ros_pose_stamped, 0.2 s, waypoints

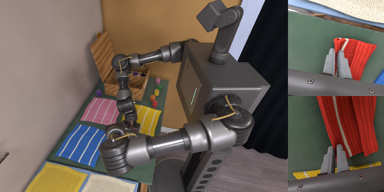R 387 -76 38, 0 0 -100, 96 -29 0, 6. L 439 97 38, 0 0 -100, 96 -28 0, 6. Base. Camera 403 600 969, -9 -75 -65, -100 7 6
right_pose: {position: {x: 0.3875, y: -0.0756, z: 0.0379}, orientation: {x: 0.802, y: 0.597, z: -0.002, w: 0.001}}
right_gripper: {position: 0.0060}
left_pose: {position: {x: 0.4393, y: 0.0968, z: 0.0375}, orientation: {x: 0.801, y: 0.599, z: 0.000, w: 0.002}}
left_gripper: {position: 0.0060}
base: {forward: 0.0000, left: 0.0000, turn_left: 0.000}

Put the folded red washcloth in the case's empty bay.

right_pose: {position: {x: 0.3898, y: -0.0763, z: 0.0567}, orientation: {x: 0.802, y: 0.598, z: -0.001, w: -0.002}}
right_gripper: {position: 0.0073}
left_pose: {position: {x: 0.4416, y: 0.0961, z: 0.0574}, orientation: {x: 0.801, y: 0.598, z: -0.001, w: 0.000}}
left_gripper: {position: 0.0075}
base: {forward: -0.0001, left: 0.0000, turn_left: 0.000}
